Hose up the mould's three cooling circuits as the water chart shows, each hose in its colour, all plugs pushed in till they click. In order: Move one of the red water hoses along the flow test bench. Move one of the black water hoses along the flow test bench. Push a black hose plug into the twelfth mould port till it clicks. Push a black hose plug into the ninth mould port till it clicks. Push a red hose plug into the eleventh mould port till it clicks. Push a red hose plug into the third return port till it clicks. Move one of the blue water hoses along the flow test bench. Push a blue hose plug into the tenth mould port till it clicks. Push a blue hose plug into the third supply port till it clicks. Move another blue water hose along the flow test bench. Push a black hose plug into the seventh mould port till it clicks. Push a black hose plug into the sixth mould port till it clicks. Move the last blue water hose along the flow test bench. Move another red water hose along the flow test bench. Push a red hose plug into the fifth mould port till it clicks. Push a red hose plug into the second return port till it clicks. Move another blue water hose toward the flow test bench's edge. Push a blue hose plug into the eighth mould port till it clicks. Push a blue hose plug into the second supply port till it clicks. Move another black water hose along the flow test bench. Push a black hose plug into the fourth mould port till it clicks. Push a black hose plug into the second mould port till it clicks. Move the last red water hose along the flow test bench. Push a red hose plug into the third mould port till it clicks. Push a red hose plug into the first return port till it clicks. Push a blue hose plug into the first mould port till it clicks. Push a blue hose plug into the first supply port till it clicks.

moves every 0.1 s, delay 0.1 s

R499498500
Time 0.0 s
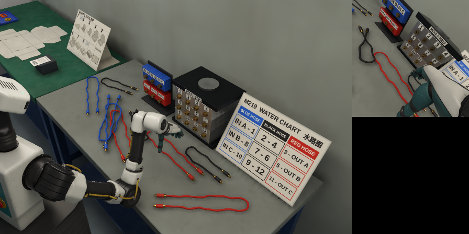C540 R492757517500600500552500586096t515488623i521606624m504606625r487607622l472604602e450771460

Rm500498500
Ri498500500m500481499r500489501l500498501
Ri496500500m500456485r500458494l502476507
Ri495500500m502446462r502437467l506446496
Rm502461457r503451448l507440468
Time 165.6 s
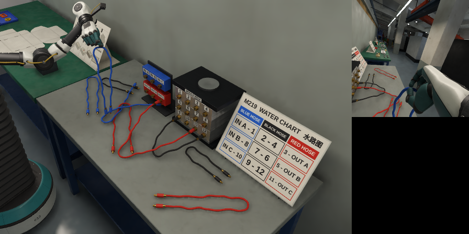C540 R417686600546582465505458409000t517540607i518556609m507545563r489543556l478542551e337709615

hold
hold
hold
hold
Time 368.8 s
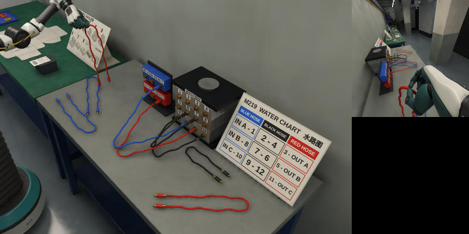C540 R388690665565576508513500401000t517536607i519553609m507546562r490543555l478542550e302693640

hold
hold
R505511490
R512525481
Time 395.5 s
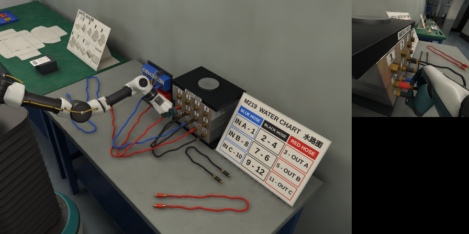C540 R498761576541586531561500421004t517533606i518561607m507543569r490541562l479539556e392734543

R481464497500496500500t500497499i499503500m500500503r500500502
R474464502500491501500t500500499m500500501r500500501l501500502
R464472509499487501500i500499500
R458484515499484501500l500500502
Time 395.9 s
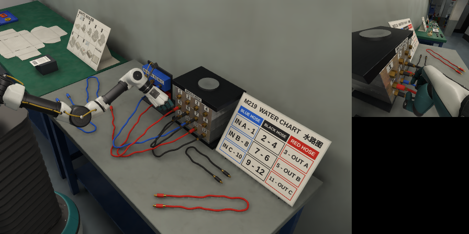C540 R490747576538586535567500426011t518529607i517565608m507544574r490540566l479539558e392737534

R455492518499483502500
R454494518499482502500l500500501
R455497518498481502500
R456498517498481501500
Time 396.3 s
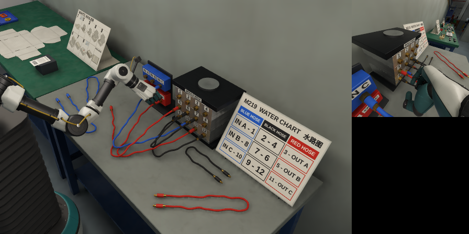C540 R471744584528587541583500445010t518529607i517565608m507544574r490540566l478539559e389743525

R457498517499481501500
R459499516499480502500
R460500516498480502500
R460500517498481501500
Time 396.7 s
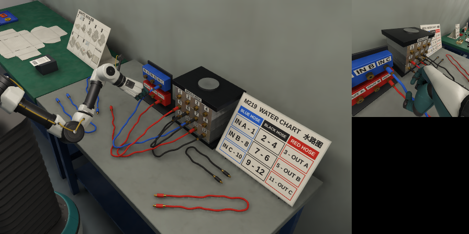C540 R454744591515588545595500469010t518529607i517565608m507544574r490540566l478539559e386746519

R460502517499481501500
R460504517499481501500
R462506516498481500500
R462509517498481500500
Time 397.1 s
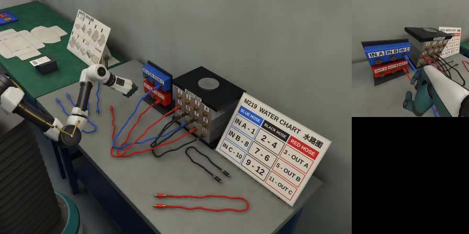C540 R437745598502589545600500496010t518529607i517565608m507544574r490540566l478539559e381751519

R463515517499481500500
R466522515499481500500
R472532512498481500500
R481539508499483500500
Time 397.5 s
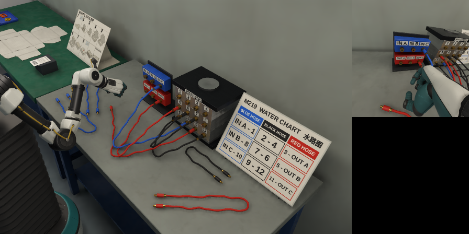C540 R422754604490591541597500524010t518529607i517565608m507544574r490540566l478539559e372758519

R487541505499486500500
R491538503499489500500
R494529503500493500500
R497520502
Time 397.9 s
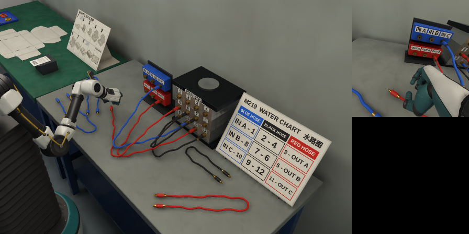C540 R417771606482591537591501542010t518529607i517565608m507544574r490540566l478539559e366761514

R498512501
R498506500
hold
R499499500
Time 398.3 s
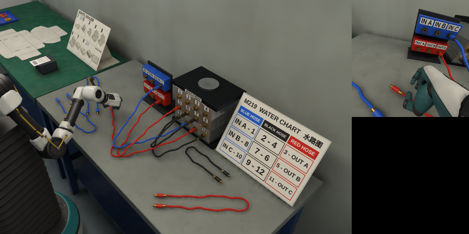C540 R417776607482591537590500543010t518529607i517565608m507544574r490540566l478539559e364762513

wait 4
R499499501
hold
hold
hold
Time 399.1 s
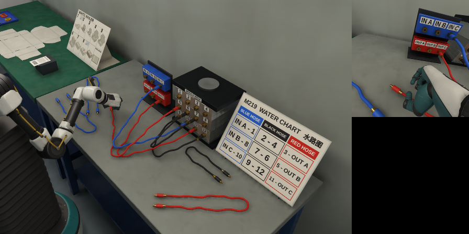C540 R417776607482591537590500543010t518529607i517565608m507544574r490540566l478539559e364762514

R497507506
R494516511
R492522514
R492522512
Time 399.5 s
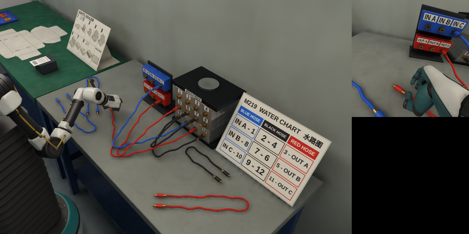C540 R415782610482591537590500543010t518529607i517565608m507544574r490540566l478539559e359765519

R495520509500501499500
R497516505
R498512502
R499508500
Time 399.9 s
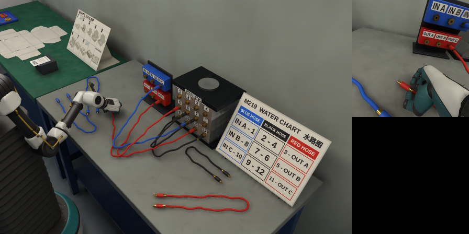C540 R414789613483591537591500542010t518529607i517565608m507544574r490540566l478539559e353767522

R499503500
R499500500
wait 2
Rt500505500i501495500
hold
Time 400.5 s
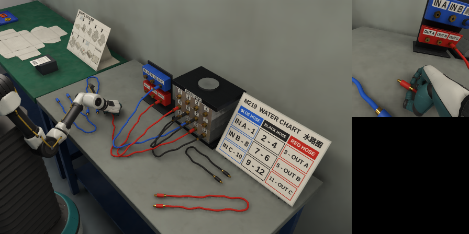C540 R414791613483591537591500542009t518530606i518564608m507544574r490540566l478539559e353767522

Ri501495500
Ri500495500
Rt500499499i500497499
Rt500507496i501492495m500500498r500500498l501500498
